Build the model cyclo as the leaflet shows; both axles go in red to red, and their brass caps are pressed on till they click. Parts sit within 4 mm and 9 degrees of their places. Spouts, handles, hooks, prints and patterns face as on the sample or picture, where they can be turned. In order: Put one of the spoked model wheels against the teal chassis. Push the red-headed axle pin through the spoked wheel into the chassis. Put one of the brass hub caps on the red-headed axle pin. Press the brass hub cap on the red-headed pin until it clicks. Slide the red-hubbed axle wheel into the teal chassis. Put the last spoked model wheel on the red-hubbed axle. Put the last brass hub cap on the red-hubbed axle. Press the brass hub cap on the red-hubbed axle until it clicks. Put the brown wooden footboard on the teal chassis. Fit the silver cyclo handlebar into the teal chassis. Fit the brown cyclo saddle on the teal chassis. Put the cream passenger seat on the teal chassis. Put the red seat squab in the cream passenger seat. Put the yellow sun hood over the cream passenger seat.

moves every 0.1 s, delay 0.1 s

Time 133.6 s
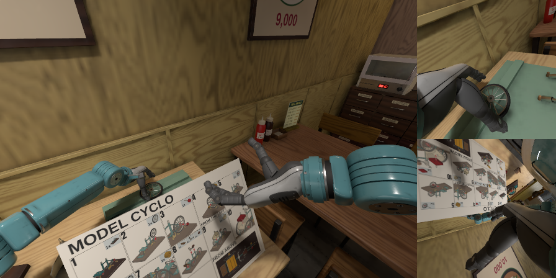C531 R514557319447503585432559456096t515484621i521610622m504610623e622544267 L442635378534594507515502401096t515518620i521391623m504388622e402581283 E505531

hold
L499508501500500499500
L499516501
L499519501e505504501
L500517500e504503501
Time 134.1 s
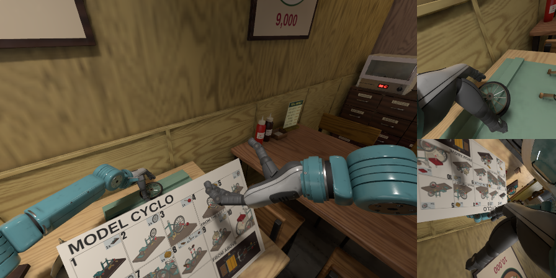C531 R514557319447503585432559456096t515484621i521610622m504610623e622544267 L441639378535594507515501401096t515518620i521391623m504388622e403582283 E505531

L500510500501500500500
hold
hold
Lt500497502i500505502m500502502
Lt500492503i500511502m500508503
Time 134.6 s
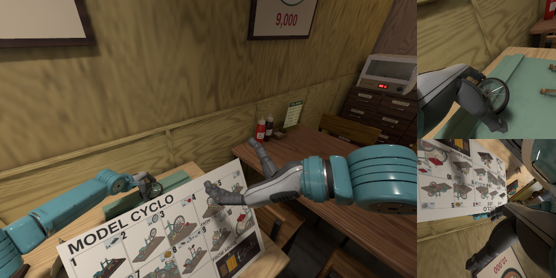C531 R514557319447503585432559456096t515484621i521610622m504610623e622544267 L441643378535594507515502401096t515518620i521391623m504388622e404583283 E505531

Lt500488504i500512502m500512503
Lt500488503i500506501m500512502
Lt500503499i500499500m500506501
Lm500505500
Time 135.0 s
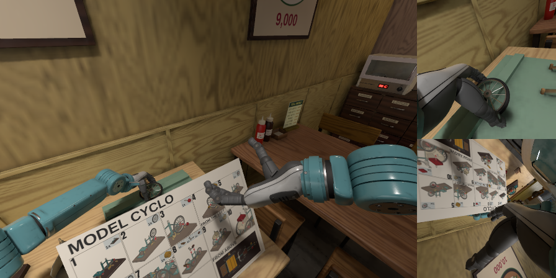C531 R514557319447503585432559456096t515484621i521610622m504610623e622544267 L441643378535594507515502401095t515510623i521401625m504399625e404583283 E505531

Lt500499500i500508501m500501500
Lt500487503i500512502m500503500
L499499500t500479504i500516501m500505500
L500492500
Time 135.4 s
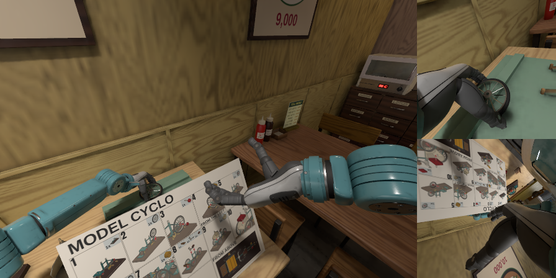C531 R514557319447503585432559456096t515484621i521610622m504610623e622544267 L441643378535594507515502401093t515511623i521403626m504403625e404583283 E505531

L500484500t501477504i499520500m500509499
L500481500t501479505
L500483500t501480504i499518501m500506500
L500489500t501481504i499516501m500503501
